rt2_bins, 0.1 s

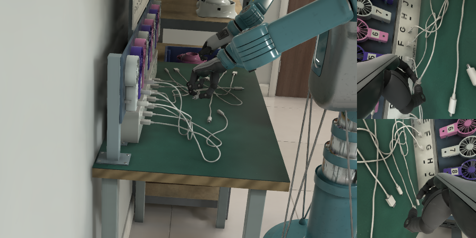R 491 -289 77, 30 -42 -86, 81 59 0, 15, tips 17 26 106, 18 68 107, 7 43 74. L 482 90 61, 22 41 -88, -89 46 0, 0, tips 18 -36 107, 19 -57 108, 6 -45 63. Base. Camera 309 1539 605, 14 -91 -39, -98 -18 6

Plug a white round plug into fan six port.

0 128 128 128 128 128 128 215 128 128 128 128 128 128 128 128 128 127 128 129 128 128 125 255 128 129 130 128 126 129 128 128 128 128 128 128
